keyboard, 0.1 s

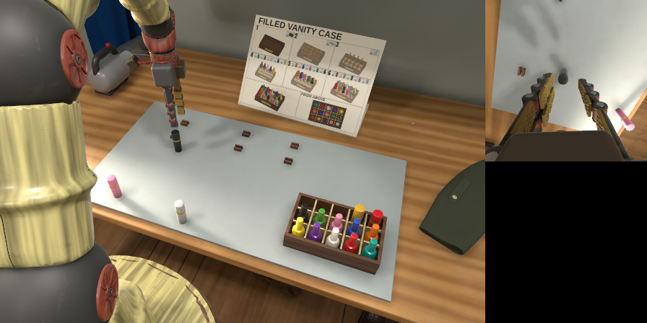R -198 666 827, 1 100 0, 0 0 -100, 43. Base. Camera 820, -1 72 69, 100 1 0

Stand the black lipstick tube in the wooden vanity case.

> a2 f9 w2
